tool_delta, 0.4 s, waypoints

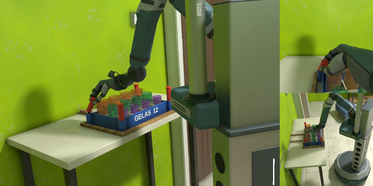R -221 300 1248, -67 73 -11, -40 -24 88, 16, tips 15 32 124, 21 65 125, 4 62 126. Base. Camera 411, -2 22 98, 100 8 0

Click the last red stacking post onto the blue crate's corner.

R500500500500500500485t500505499i500496499m500495498 B500500500
